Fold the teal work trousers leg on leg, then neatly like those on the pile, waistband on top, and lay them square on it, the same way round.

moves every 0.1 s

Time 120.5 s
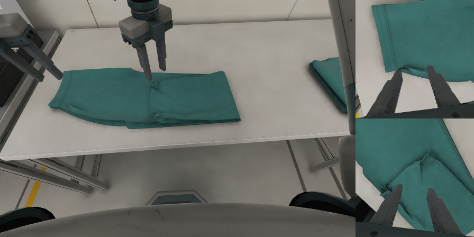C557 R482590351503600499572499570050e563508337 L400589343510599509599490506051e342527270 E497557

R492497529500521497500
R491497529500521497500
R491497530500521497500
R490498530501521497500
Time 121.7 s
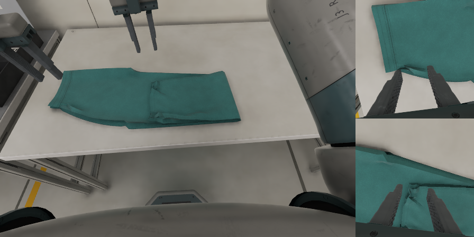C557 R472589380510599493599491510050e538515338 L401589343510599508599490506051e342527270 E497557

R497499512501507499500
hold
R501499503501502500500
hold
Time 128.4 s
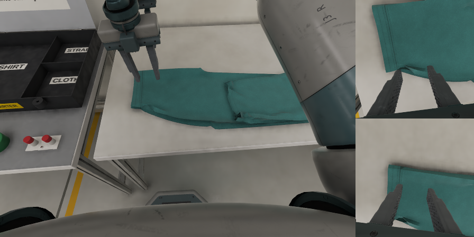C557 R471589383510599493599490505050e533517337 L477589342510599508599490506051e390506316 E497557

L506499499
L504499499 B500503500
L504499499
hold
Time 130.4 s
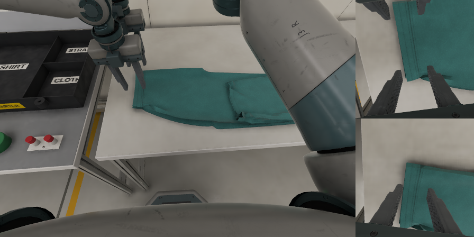C557 R460603376509599493599492505050e527524337 L462603347509599508599491505051e379516314 E497557

R496506496 L493506501e498502499
R499502497 Le500499500
hold
L501499499
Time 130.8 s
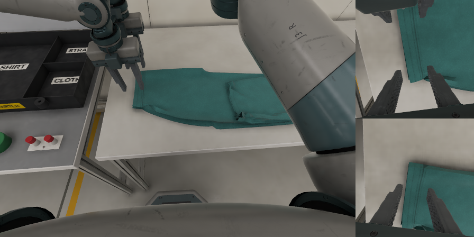C557 R459605376508599493600492506050e526525337 L461605347508599508600492505051e378517314 E497557

hold
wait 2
R501501499 L501502500
R501505500 L501505501
R502511500 L501510503
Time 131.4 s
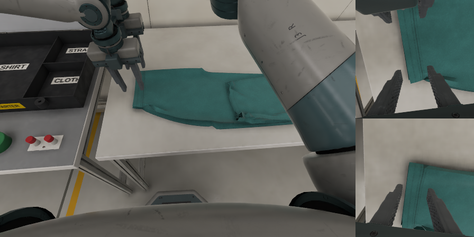C557 R459605376508599493600492506050e526526337 L461606347508599508600492505051e378517314 E497557

R502515501 L501514504501500501500
R502518501 L501518504
R502518501500500501500 L501519502
R501519500 L501519502
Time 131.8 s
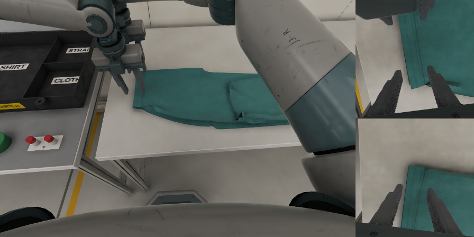C557 R459611376508599493600492506050e526529338 L461611349507599509600493505051e379520316 E497557

R501519499 L501518501
R501519499 L501519500
R501518499 L501519499
R501515499 L501516499
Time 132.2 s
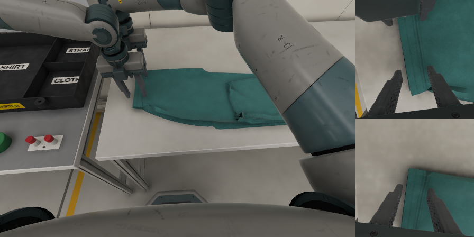C557 R459618377508599493600493506050e526533339 L461618349507599509600493505051e380524318 E497557

R501512498 L501512499
L501506499500500501500
hold
hold
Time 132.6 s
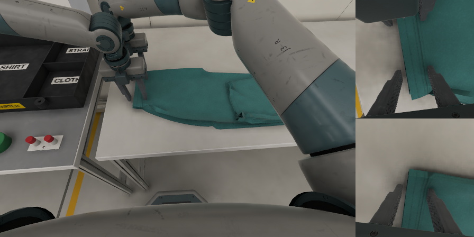C557 R459621376507599493600493506050e526535339 L461621349506599509600493505051e380526319 E497557

hold
hold
R501500499
R501501499 L501501500
R501502499 L501502500
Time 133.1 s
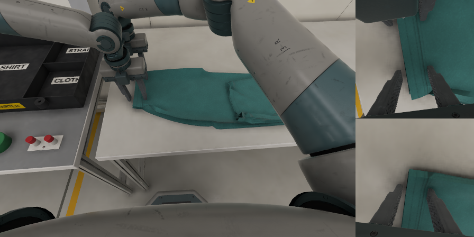C557 R459621376507599493600493506050e526535339 L461621349506599508600493505051e380526319 E497557

R501503499 L501503500
R501503499 L501502499
R501503499 L501502499
R502503498 L501502499
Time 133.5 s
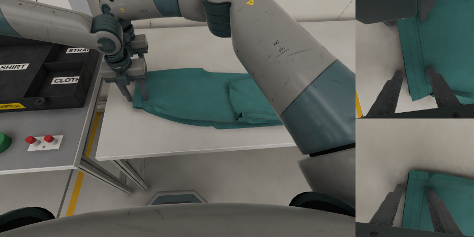C557 R459622376507599493600493506050e526536339 L461622349506599508600493505051e380527319 E497557

R502503498 L501503499
L501503500
L501503500
hold
R501502499
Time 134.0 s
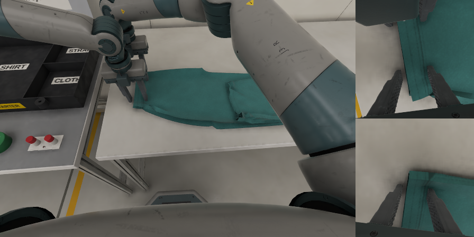C557 R459623376508599493600493506050e526536340 L461623350507599508600493505051e380528319 E497557

hold
hold
R502502499500500500495 L501501499500500500494
R503502499 L502502499
R504502499500500499493 L503502499500500499495
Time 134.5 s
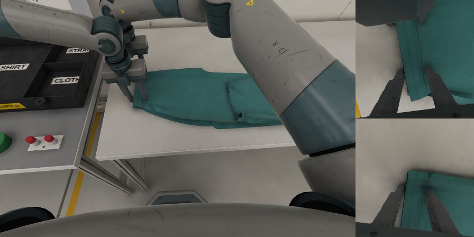C557 R460623377508599493600492506043e526536339 L461623350507599508600492505041e380528319 E497557

R504502499500500499495 L504502499
R504502499500500498493 L503501500500500499495
R505502499 L504501500500500499500
R505502499499500498494 L504502500500500498494
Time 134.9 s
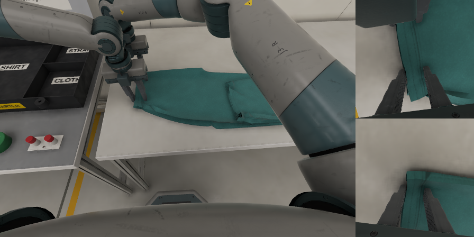C557 R461623377510599493599490506031e525536339 L462623350509599508599490505031e380529319 E497557

R505502499 L504502499
R505502499500500498494 L504502499500500498494
R505501500 L504501499
R505502500500500498494 L504502499500500498494
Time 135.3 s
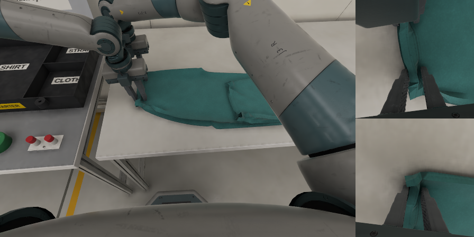C557 R462623377513599493599488506020e525536339 L463623350512599509599488505021e379529319 E497557

R505502500 L504502499
R505502499500500498494 L504502499500500498494
R505501499 L504501499
R505502500500500498494 L505502499500500498494
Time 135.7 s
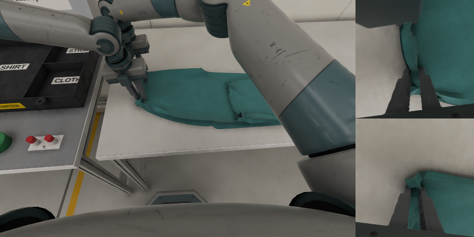C557 R463623377515599493599486506014e524536339 L464623350514599509599486505014e379530319 E497557

R505501500 L505502499
R505502500500500499495 L505502499500500498495
L504501498500500499500
R503501500500500499495
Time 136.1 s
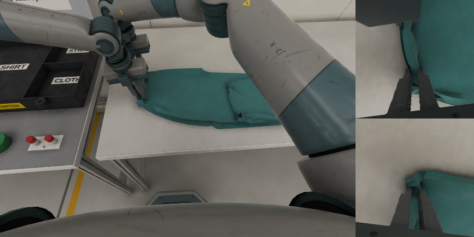C557 R464623377516598493599485506013e524535339 L465623350516598509599484506013e378531319 E497557

hold
R502502499 L501502499500500500496
hold
hold
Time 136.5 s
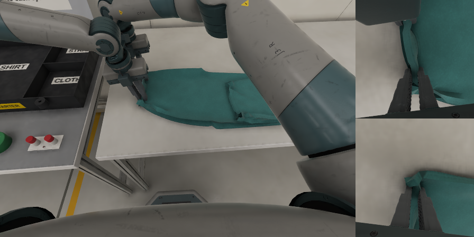C557 R464623377517598493599484506013e524536339 L466623350516598509598484506012e378531319 E497557

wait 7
R502498500 L502498499
R503494500 L502493499
R504487500 L504486499500500501500
R505480499 L505480499500500501496
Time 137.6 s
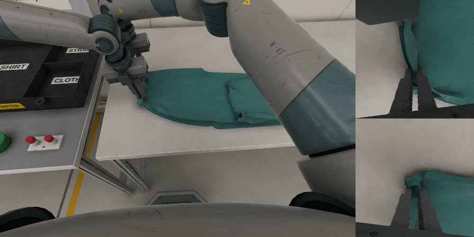C557 R464621377517598493599484506013e524535338 L466621350516598509599484506009e379530318 E497557

R507471499501500501500 L507473498500500502497
R509466499500500502500 L508467499
R511463500500500502500 L510463499500500502500
R512463500500500503500 L512463500499500502497
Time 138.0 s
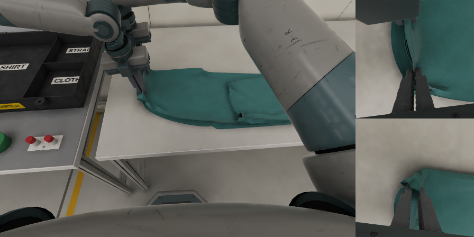C557 R467611377515599493599485506012e529528339 L468611350514599509599485506005e381524318 E497557

R513463500 L513463500499500503500e515475502
R514464499500500503500 L514464500
R516464499499500503500 L516464500500500504504
R517465499499500504500 L517465499500500504500
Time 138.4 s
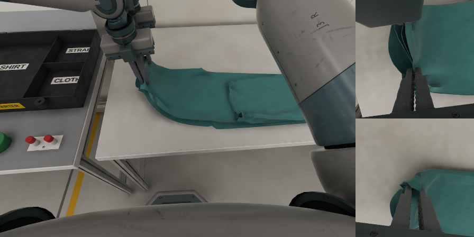C557 R471600377512599493599488506013e536520339 L472599350511599508599488506005e386515319 E497557

R519465500499500505500 L519466499500501505500
R520467500500500505500 L520466500500500505500
R522467501500500506500 L521468500500500506500
R523469500499500506500 L523468500500500506500
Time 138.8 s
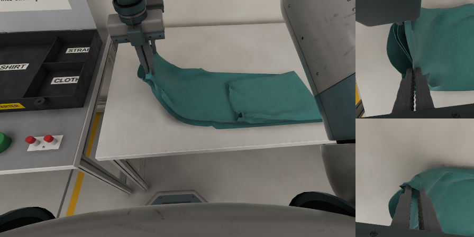C557 R477589377507600493600494506013e545514338 L478588350506599508600494506005e394508320 E497557

R525470500499500506500 L524470500500500506500e537477505
R525472500499500506500 L525471501500500507500
R524475500500500506500 L524475500500500506500
R522479500500500505500 L522479500500500506500
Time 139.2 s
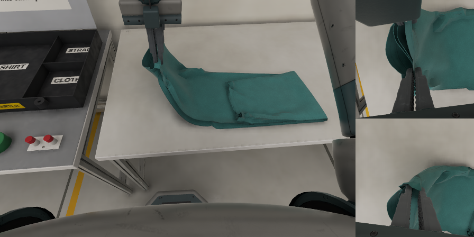C557 R484579378500600492600501506013e557509337 L486579351498600508600501506005e406500322 E497557

R517484500500500504500 L518485500500500504500
R512489500499500503500 L513489500500500503500
R507494500
R503497499 L503497499
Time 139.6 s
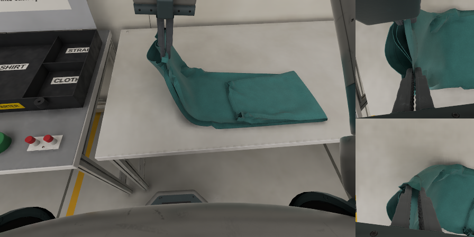C557 R489575378495600492600505506013e564508337 L491575351494600508600505506005e414497322 E497557

hold
hold
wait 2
L499499499
hold
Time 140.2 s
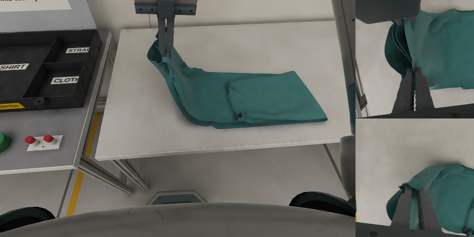C557 R489575378495600492600505506013e564508337 L491575351494600508600505506005e414497322 E497557

hold
hold
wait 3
B500498500
B500491500
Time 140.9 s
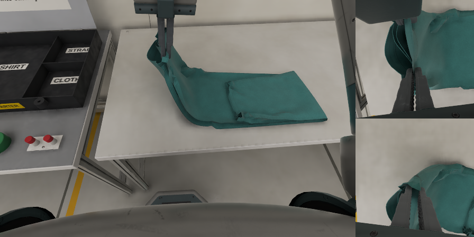C557 R490575378495600492600505506013e564508337 L491575351494600508600505506005e414497322 E497557

B500481500
B501471500
B501461499
B501453499
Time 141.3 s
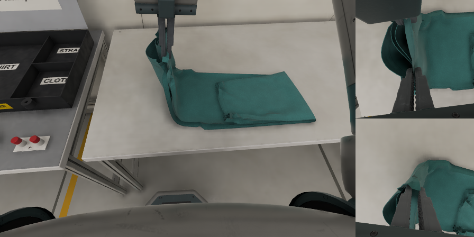C557 R490575378496600492600505506013e562508337 L491575351494600508600505506005e412497322 E497557

R502499499 B501445499
B502439500
B502433500
L501499499 B502430499
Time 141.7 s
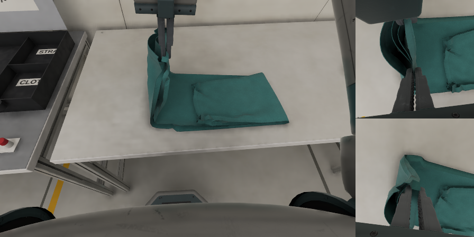C557 R490575378495600492600505506013e561508337 L491575351494600508600505506005e411497322 E497557

B501427499
B501426499
B501427499
B502430499
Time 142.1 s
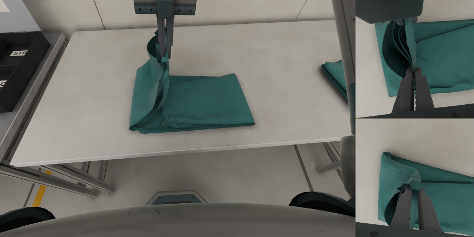C557 R489575378495600492600505506013e560508337 L490575351494600508600506506005e410497322 E497557

B502433499
B502438499
B501445499
B501453499
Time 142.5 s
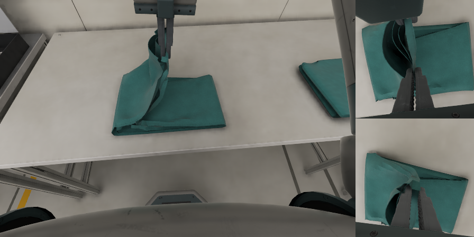C557 R489575378495600491600506506013e561508336 L490575351494600508600506506005e410497322 E497557

B501461500
B501470500
B500480500
B500490499
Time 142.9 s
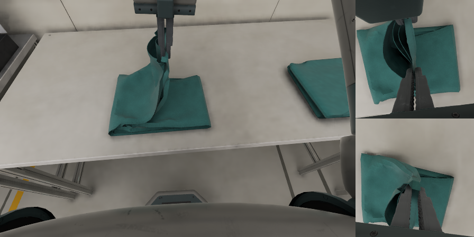C557 R489575378495600491600506506013e562508337 L490575351494600508600506506005e412497322 E497557

hold
hold
hold
hold
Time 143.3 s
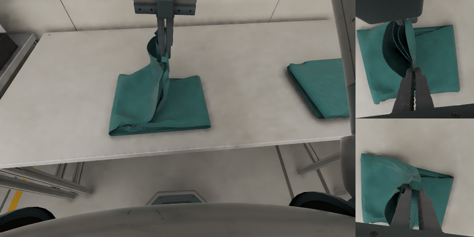C557 R489575378495600492600505506013e564508337 L491575351494600508600505506005e414497322 E497557

hold
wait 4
L500499499
hold
R502500499500500501500 L502500499500500501500
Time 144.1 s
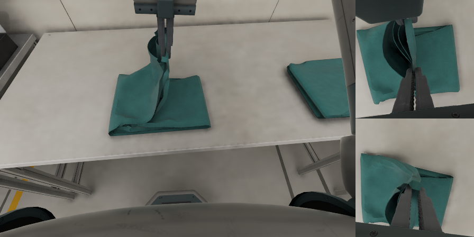C557 R489575378495600492600505506013e564508337 L491575351494600508600505506005e414497322 E497557

R505502499500500503500 L506502499500500503500
R510505500500500505500 L511506500500500505500
R515509500500500507500 L515509500500499507500
R518513501499499509500 L519513501500499509500
